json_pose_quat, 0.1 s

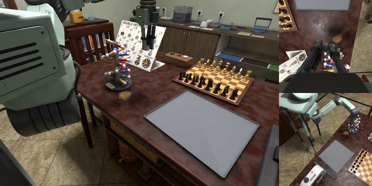R 712 26 259, 1 -1 -100, -95 31 -1, 20. Base. Camera 107 -290 461, 72 42 -56, 51 -86 1
{"arm": {"position": [0.712, 0.026, 0.259], "rotation": [0.001, -0.587, 0.810, -0.005], "gripper": 0.020}, "base": [0.000, 0.000, 0.000]}

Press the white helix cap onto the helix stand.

{"arm": {"position": [0.710, 0.090, 0.286], "rotation": [0.001, -0.588, 0.809, -0.002], "gripper": 0.000}}
